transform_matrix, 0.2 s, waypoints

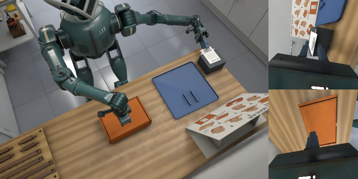R 575 2 172, -2 -2 -100, -99 -12 2, 0. L 292 652 78, 98 -13 -16, -16 3 -99, 30. Base. Camera 910 -34 1121, -44 14 -89, 36 93 -3
right matrix: 0.115 -0.993 -0.016 0.575 -0.993 -0.115 -0.015 0.002 0.014 0.018 -1.000 0.172; gripper: 0.000
left matrix: -0.137 -0.159 0.978 0.292 -0.991 0.027 -0.134 0.652 -0.005 -0.987 -0.161 0.078; gripper: 0.030
base: 0.000 0.000 0.000

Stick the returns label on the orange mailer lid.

right matrix: 0.115 -0.993 -0.016 0.575 -0.993 -0.115 -0.016 0.002 0.014 0.018 -1.000 0.172
left matrix: -0.136 -0.160 0.978 0.292 -0.991 0.027 -0.134 0.651 -0.005 -0.987 -0.162 0.078; gripper: 0.000
